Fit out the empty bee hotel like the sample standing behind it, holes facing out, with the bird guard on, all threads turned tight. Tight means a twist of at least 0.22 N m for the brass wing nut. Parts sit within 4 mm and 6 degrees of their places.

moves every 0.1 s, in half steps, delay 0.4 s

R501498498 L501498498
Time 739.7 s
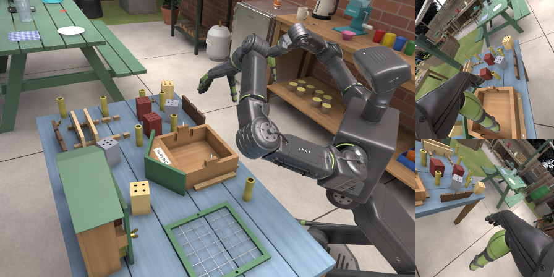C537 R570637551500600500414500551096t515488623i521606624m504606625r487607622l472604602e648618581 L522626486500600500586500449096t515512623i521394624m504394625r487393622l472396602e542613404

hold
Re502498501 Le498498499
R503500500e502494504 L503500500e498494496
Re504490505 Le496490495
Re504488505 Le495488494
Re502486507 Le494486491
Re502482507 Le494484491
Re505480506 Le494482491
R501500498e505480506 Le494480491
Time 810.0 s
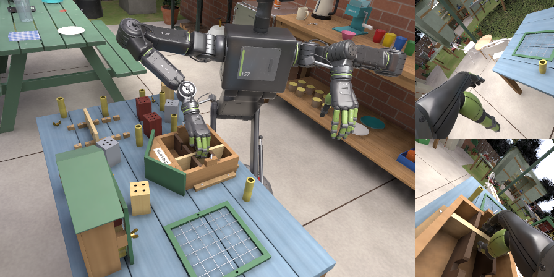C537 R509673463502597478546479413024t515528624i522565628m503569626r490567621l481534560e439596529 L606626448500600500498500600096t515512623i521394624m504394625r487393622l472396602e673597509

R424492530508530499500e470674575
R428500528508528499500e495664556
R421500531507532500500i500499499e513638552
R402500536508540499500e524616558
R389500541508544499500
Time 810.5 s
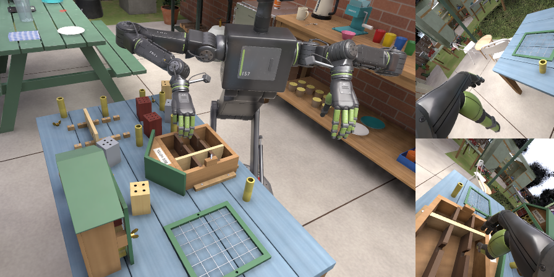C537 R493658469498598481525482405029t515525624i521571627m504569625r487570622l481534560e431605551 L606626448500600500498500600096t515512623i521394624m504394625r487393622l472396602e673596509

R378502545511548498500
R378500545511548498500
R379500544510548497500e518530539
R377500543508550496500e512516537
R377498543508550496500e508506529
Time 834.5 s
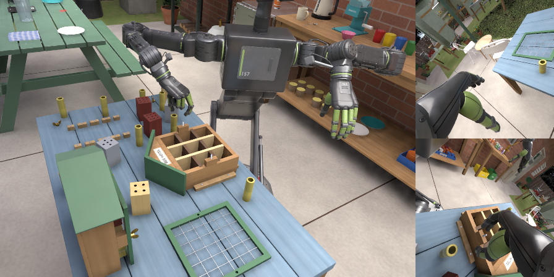C537 R486656501502600497593496463045t515517624i523577625m506577625r490540566l478539560e431612576 L606626448500600500498500600096t515512623i521394624m504394625r487393622l472396602e673596509

R498518506i501506501
hold
R502502501
hold
hold
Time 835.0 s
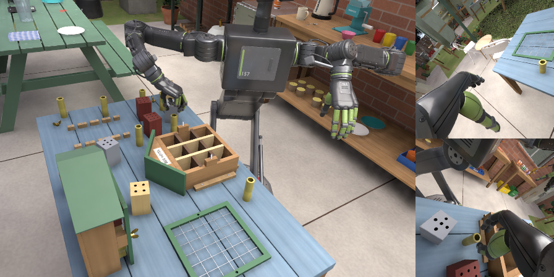C537 R478663515500600500600500499036t515523624i524574625m506574625r490540566l478539559e432612581 L606626448500600500498500600096t515512623i521394624m504394625r487393622l472396602e673596509

hold
R504520498t500504500i500499500
R506540495t501511498i499496499m500496499r500500498l501500498
R505546496t500505500i500498500m500499500r500500499l501500500
R503540500t501511498i499494499m500494499r500500498l501500498
R502524501t499495501i500500501m500500501r500500501l500500501
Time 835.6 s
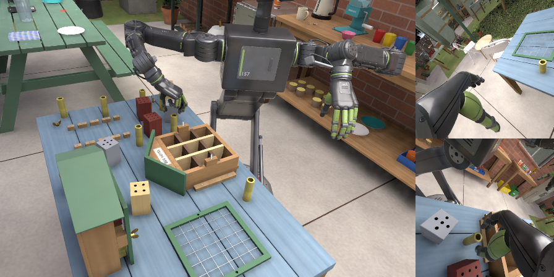C537 R478664515500600500600500499042t515519624i524575625m506576625r490540566l478539560e432612581 L606626448500600500498500600096t515512623i521394624m504394625r487393622l472396602e673596509

R502508501m500500501
Rt499492501
hold
hold
Rt502511500i498492500m498492500
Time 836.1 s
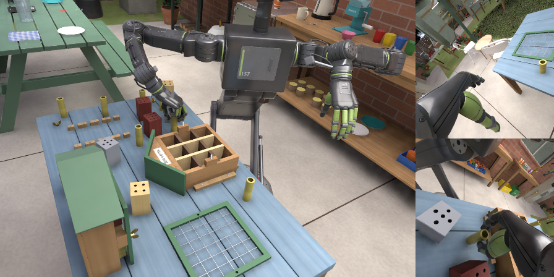C537 R479674514500600500600500499027t516529623i523570625m506571624r490540565l479539558e431611579 L606626448500600500498500600096t515512623i521394624m504394625r487393622l472396602e673596509

hold
Rm498493500
Rt500505500i499496499
Rt500508500i499494499
Rt501511499i498492498
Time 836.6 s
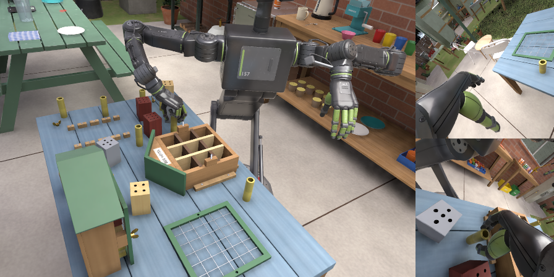C537 R479674514500600500600500499029t515526624i522569626m505569626r490540566l479539560e431611579 L606626448500600500498500600096t515512623i521394624m504394625r487393622l472396602e673596509

Rt501513498i499490497
Rt502515496i499488497
Rt501512496i500486496
Rt501509497i500485496
hold
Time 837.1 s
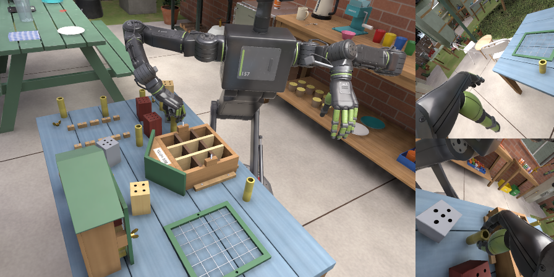C537 R479674514500600500600500499020t515531626i520568626m504565626r490540566l479539560e431611579 L606626448500600500498500600096t515512623i521394624m504394625r487393622l472396602e673596509

hold
Rt500503499i500499500
Rt500502500i500501500
Rt501500500i500502500m500501500
Rt500497500i499503500m500504500
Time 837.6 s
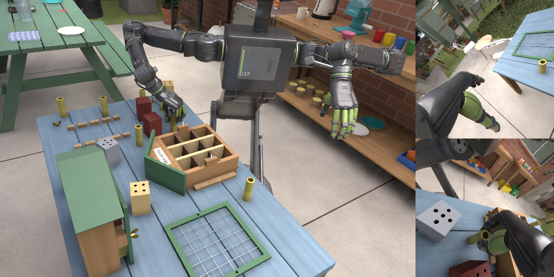C537 R479674514500600500600500499021t514529625i521565626m504565626r490540566l479539560e431611579 L606626448500600500498500600096t515512623i521394624m504394625r487393622l472396602e673596509

Rt500495500i499504500m500506500
Rt500490499i501508499m501507500
Rt501493499i502504499
Rt501497499i503501500m502502500
Ri502498500
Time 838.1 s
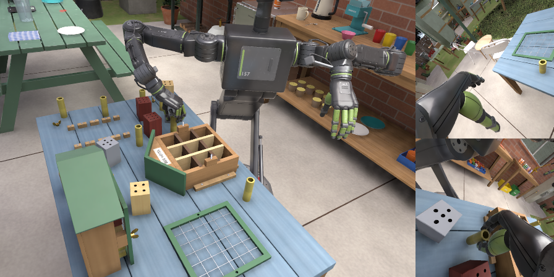C537 R479674514500600500600500499025t514527625i521569626m504567626r490540566l479539560e431611579 L606626448500600500498500600096t515512623i521394624m504394625r487393622l472396602e673596509

hold
hold
hold
R502498504
hold
R501498506
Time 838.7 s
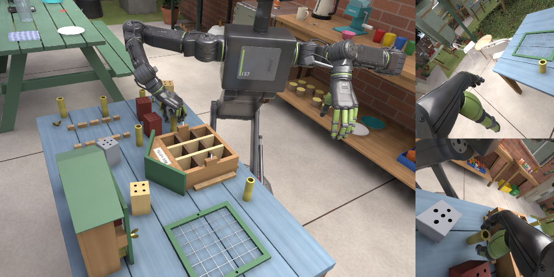C537 R479674514500600500600500499036t515521624i523572625m506573626r490540566l479539560e431611579 L606626448500600500498500600096t515512623i521394624m504394625r487393622l472396602e673596509

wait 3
Rt501512500i498492500m498492500
hold
Ri498494500
Rt501505500i499497500
Rt501508499i499495499m500498499
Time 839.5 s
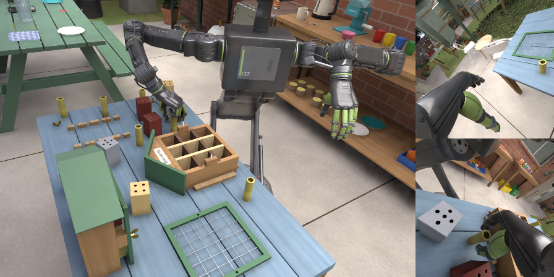C537 R479674515500600500600500499036t515521624i523572625m506573626r490540566l479539560e432611580 L606626448500600500498500600096t515512623i521394624m504394625r487393622l472396602e673596509

Rt501511498i499492498m500497498
Rt501513497i499490497m500496498
Rt501515496i499488497
Rt501515495i499486496m500495498
Rt500515495i500485495
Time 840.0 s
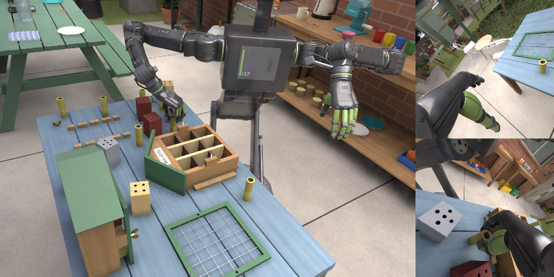C537 R479674515500600500600500499022t516530625i521567626m504566626r490540566l479539560e432611580 L606626448500600500498500600096t515512623i521394624m504394625r487393622l472396602e673596509

hold
hold
R502470501e501508508
R502436501
R502404497
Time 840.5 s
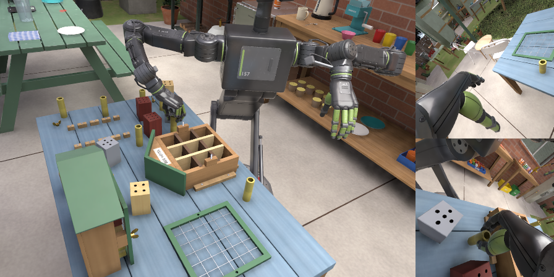C537 R479674515500600500600500499020t516530625i521566626m504565625r490540566l479539560e432611580 L606626448500600500498500600096t515512623i521394624m504394625r487393622l472396602e673596509

R504384488
R506384462
R506398432
R507430402
R507460382
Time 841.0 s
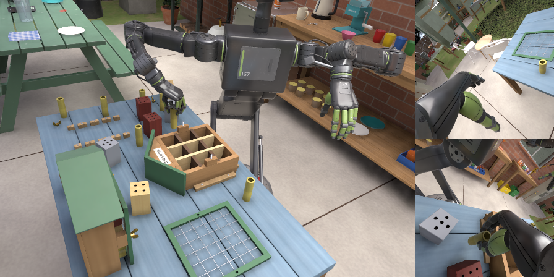C537 R479662514500600500600500499019t515530625i522564625m504564625r490540566l479539560e432612581 L606626448500600500498500600096t515512623i521394624m504394625r487393622l472396602e673597509

R508484373
R510496374e522502379
R510504387e526500397
R507508405497500500500e528498416
R505514434
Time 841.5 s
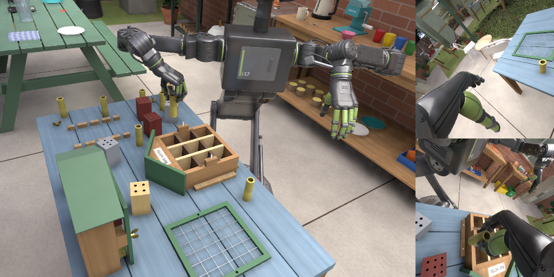C537 R480641494500600500600500498019t515530625i522564625m504564625r490540566l479539560e430613556 L606626448500600500498500600096t515512623i521394624m504394625r487393622l472396602e673597509

R503514460
R502512481
R502510491
R501508498
R502504501
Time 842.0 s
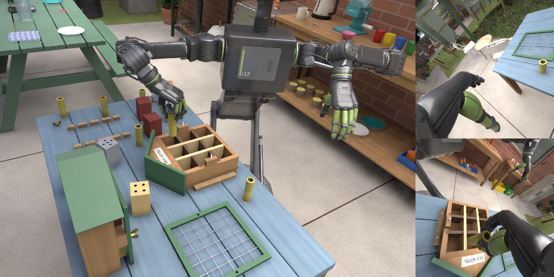C537 R481642467500600500600500499019t515530625i522564625m504564625r490540566l479539560e435614531 L606627448500600500498500600096t515512623i521394624m504394625r487393622l472396602e673596509

R502502501
hold
hold
hold
hold
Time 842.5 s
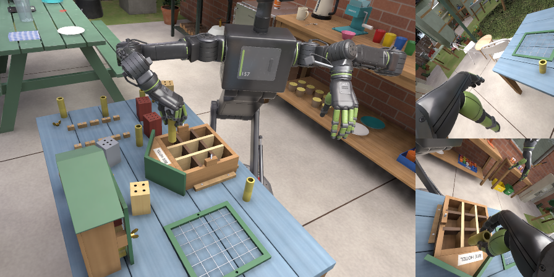C537 R481645463500600500600500499019t515530625i522564625m504564625r490540566l479539560e436614529 L606626448500600500498500600096t515512623i521394624m504394625r487393622l472396602e673596509

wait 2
R511510498500500503500
R521524496501500506500
R520536497
R510542500500498503500
R502538501
R502530501500500500500
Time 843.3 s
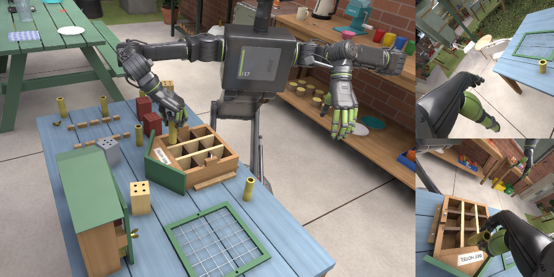C537 R483647463498600500600502498019t515530625i522564625m504564625r490540566l479539560e437615528 L606626448500600500498500600096t515512623i521394624m504394625r487393622l472396602e673596509

R502516501
hold
hold
hold
R498516503
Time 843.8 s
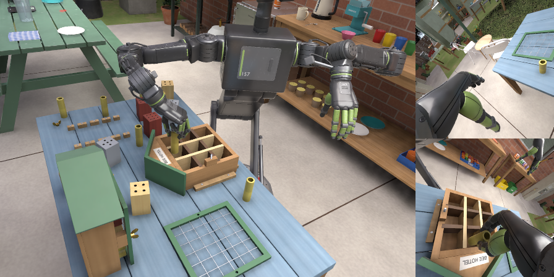C537 R484657462497600501600503499019t515530625i522564625m504564625r490540566l479539560e437617527 L606626448500600500498500600096t515512623i521394624m504394625r487393622l472396602e673596509

R494538505
R494552505500502500500
R495552504
R499548502
R502538501
R502522501
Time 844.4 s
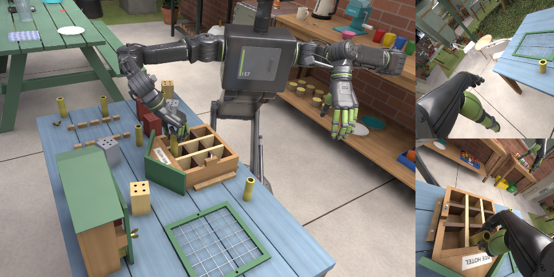C537 R483661463497600501600503499019t515530625i522564625m504564625r490540566l479539560e437619528 L606626448500600500498500600096t515512623i521394624m504394625r487393622l472396602e673596509

Rt499504499i499501501m501501501
Rt499507499m501501502
Rt499510499i498500501m501501502
Rt500513498i498497500m501499501
Rt500515497i499494499m500496499
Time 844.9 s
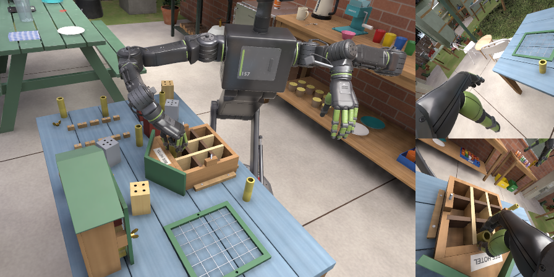C537 R483671463497600500600503498019t515530625i522564625m504564625r490540566l479539560e436621529 L606626449500600500498500600096t515512623i521394624m504394625r487393622l472396602e673596509

R500498500500500500500t500516495i500492497m500494496
Rt500517494i501493498m499493496
Rt500516494i502492498m499493496
Rt499514494i502489497m500490495
R502498504t499513494i501488497m501488495
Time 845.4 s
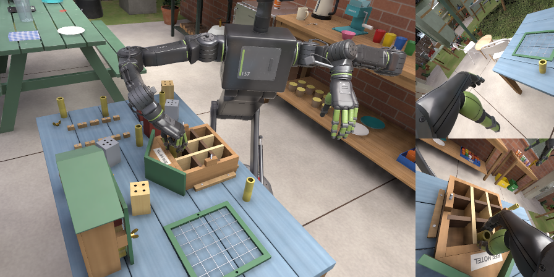C537 R482671463496600500600504498021t515531625i520568627m505567627r490540566l479539560e436621529 L606626449500600500498500600096t515512623i521394624m504394625r487393622l472396602e673596509

R503500502i499488496m502486494
R503506502i497488496m502487496
R503510502501500498500t501516495i496489496
Rt501519495i496490497m502489497
Rt502522496i497492498m501489498
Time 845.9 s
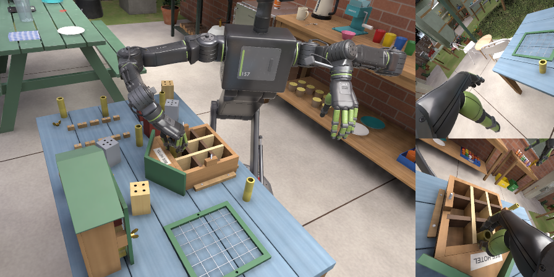C537 R482671463496600500600504498019t514532624i523565626m503566625r490540566l479539560e436621529 L606626448500600500498500600096t515512623i521394624m504394625r487393622l472396602e673596509

Ri498493498m501490497
Ri499493499m500490497
Ri501492498m499489495
Rt501518495i501493498m499492496
Rt500506498i500497499m500497498
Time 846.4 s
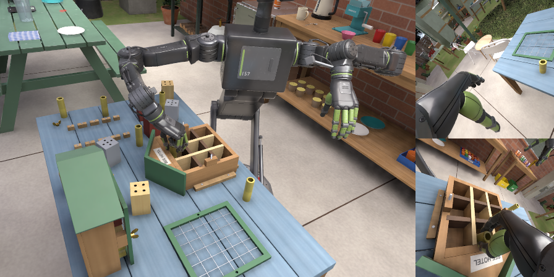C537 R483671463497600500600503498020t513530624i519564625m505565626r490540566l479539560e437622529 L606626448500600500498500600096t515512623i521394624m504394625r487393622l472396602e673596509

Rt500499500i499501500m501501501
Rt500496500i499503500m501503501
Rt500494500i499504500m501504500
Rt501483499i500513499m501512498
Rt501483499i503513499m502511498
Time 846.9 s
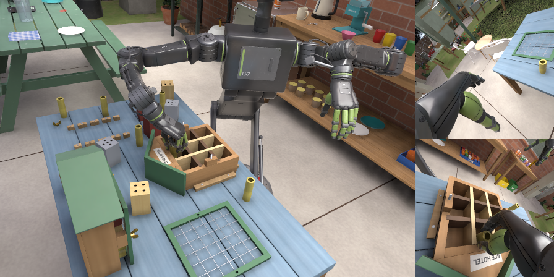C537 R483671463496600500600504498020t513531625i520566626m503566626r490540566l479539560e437621529 L606626448500600500498500600096t515512623i521394624m504394625r487393622l472396602e673596509

Rt502482499i504507500m502505499
Rt502484500i504498500m501499500
Ri502495500m500497500
Rm500498500
Rt501492501
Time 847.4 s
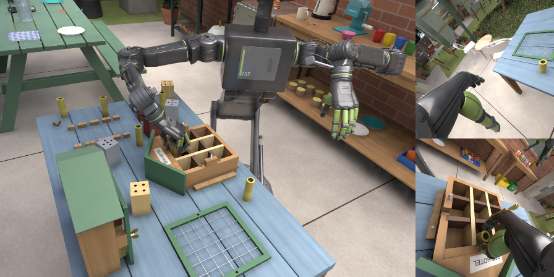C537 R484672462497600500600503498038t514525624i520578625m505577626r490540566l479539560e437622529 L607626448500600500498500600096t515512623i521394624m504394625r487393622l472396602e673596509

Rt501494501
Rt501496502
R498504503t501497502
R498484503t501499501
R494460505500504497500t501500501
R480454517500524497500t500504500
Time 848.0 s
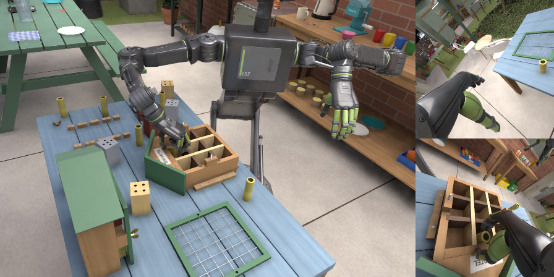C537 R483672463496600501600504498048t515513623i523575625m506576625r490540566l479539560e437622529 L606626448500600500498500600096t515512623i521394624m504394625r487393622l472396602e673596509

R465466533500548497500t499506500
R454482541498562499500
R451492541498566499500
R451498541500564497500
R453500539500564497500
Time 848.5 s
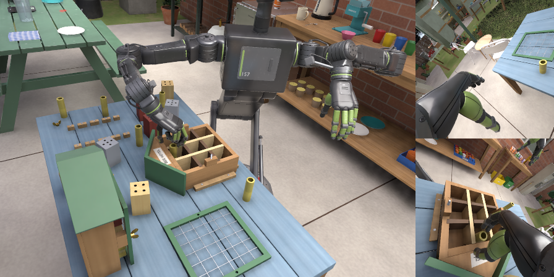C537 R480665465497600501599503486047t516514625i523575625m506575625r490540566l479539560e435620532 L606627448500600500498500600096t515512623i521394624m504394625r487393622l472396602e673596509

R451500541501566498500
R451498541500566500500
R451498541498566499500e510476583
R453498542498566499500e514480581
R454498541500564500500
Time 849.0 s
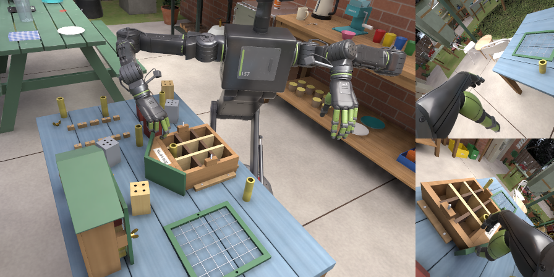C537 R467664475499600501573501432043t515517625i523575625m506575625r490540566l479539560e429613559 L606626448500600500498500600096t515512623i521394624m504394625r487393622l472396602e673596509

R457498537500560500500
R467498527500548500500
R478498519500532500500
R489498512500518500500
R495498506500510500500
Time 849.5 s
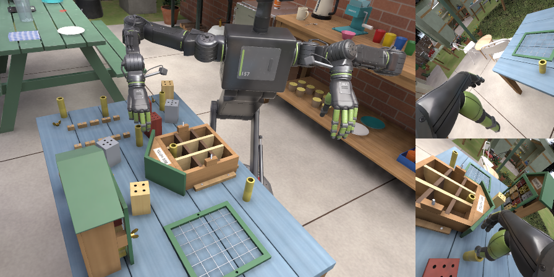C537 R454664486500600500521500402043t515517625i523575625m506575625r490540566l479539560e432606581 L606626448500600500498500600096t515512623i521394624m504394625r487393622l472396602e673596509

hold
hold
hold
R498516509t500504499i500499500m500498500
R498534516502500501500t501513498i500495500m500494499r500500498l500500498
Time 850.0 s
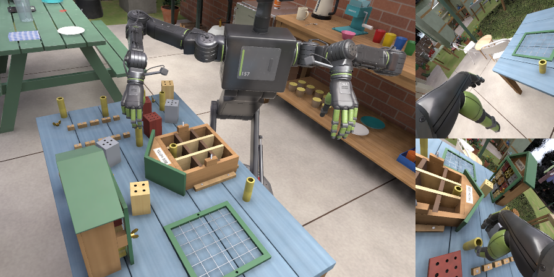C537 R449664490500600500499500400043t515517625i523575625m506575625r490540566l479539560e435603587 L606626448500600500498500600096t515512623i521394624m504394625r487393622l472396602e673596509

R499542514t500506499i500498500m500497499r500501500l501500500
R501536506t501514497i500493499m500493498r500500498l500500498
R500522500t499495501i500501500m500502501r500500501l500500501
R501508498l500500501
Rt499490502
Rt500496500
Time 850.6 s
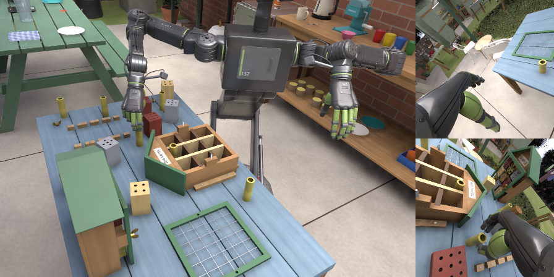C537 R448670492500600500499500400031t516526624i523572625m506571625r490540565l479539559e435602588 L606626448500600500498500600096t515512623i521394624m504394625r487393622l472396602e673596509

hold
hold
Rt501508500i498493500m498493500
Rt501512500i498492500m498492499
Ri498493500
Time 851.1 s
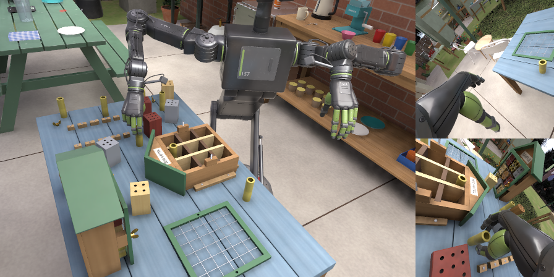C537 R448674492500600500499500400037t515521624i523573625m506573626r490540566l479539560e435602586 L606626448500600500498500600096t515512623i521394624m504394625r487393622l472396602e673596509

Rm499497500
Rt500506500i499497500m499496500
Rt501509499i499496500m499495500
Rt501512498i499494499m500493499
Rt501513497i500493499m501492498
Rt500515496i500492498m502492497
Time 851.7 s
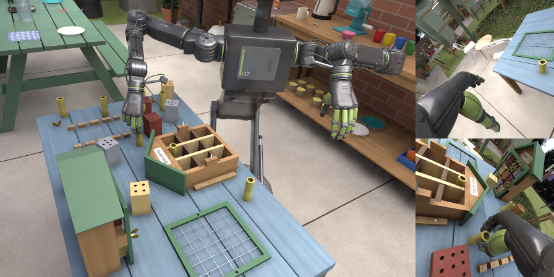C537 R448674492500600500499500400022t516529625i521566625m504567625r490540566l479539560e435602587 L606626448500600500498500600096t515512623i521394624m504394625r487393622l472396602e673596509

Rt500516495i500491497m502491495
hold
hold
R502498501
hold
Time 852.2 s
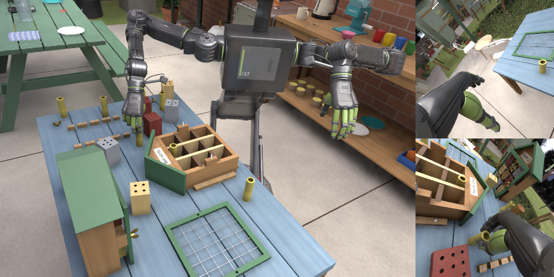C537 R448673492500600500499500400020t516531625i521566626m504565626r490540566l479539560e435602587 L606626448500600500498500600096t515512623i521394624m504394625r487393622l472396602e673596509

R502482501
R502456501e505502514
R504422501e507502518
R511394498e505500514
R529384492e498500496
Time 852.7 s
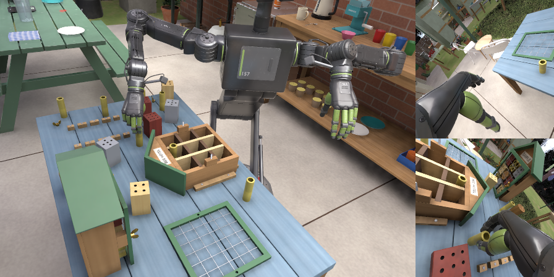C537 R448674492500600501499501400020t516530625i521565625m505565625r490540566l479539560e435602587 L606626448500600500498500600096t515512623i521394624m504394625r487393622l472396602e673596509

R556392482e487510468
R585418471
R605448461
R615476457
R621492456
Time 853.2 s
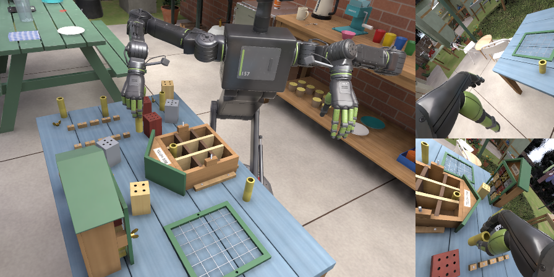C537 R451652491500600500499500400019t517530625i521564625m505565625r490540566l479539560e436602589 L606626449500600500498500600096t515512623i521394624m504394625r487393622l472396602e673596509

R621498456
R621498456e520558325
R623498457
R625498457500498500500
R624500459
